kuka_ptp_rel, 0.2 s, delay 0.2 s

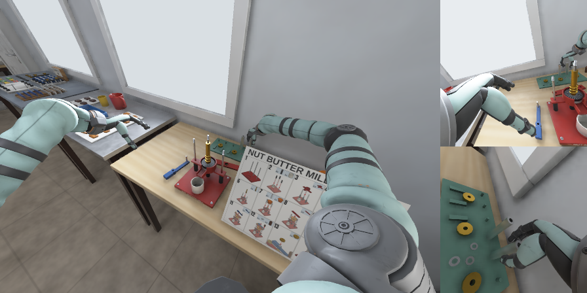R joints 56 83 -68 69 90 -43 44, 550 -579 921, 0 0 -100, 93 -38 0, 30, tips 13 18 105, 20 61 106, 6 60 105. L joints 79 24 -39 66 100 -70 35, 603 -67 1108, -17 -48 -86, -79 59 -17, 81, tips 13 9 103, 20 -87 105, 5 -88 106. Torso joints 273. Base. Head -34 34. Camera 118 -52 1411, 63 -46 -63, -55 -83 5

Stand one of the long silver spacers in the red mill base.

R: GRIP(22.8)
R: SET_thumb({thumb_x 0.4, thumb_y 6.2, thumb_z 0.0})
R: SET_index({index_x 0.0, index_y -6.1, index_z 0.0})
R: SET_middle({middle_x 0.0, middle_y -3.4, middle_z -0.7})
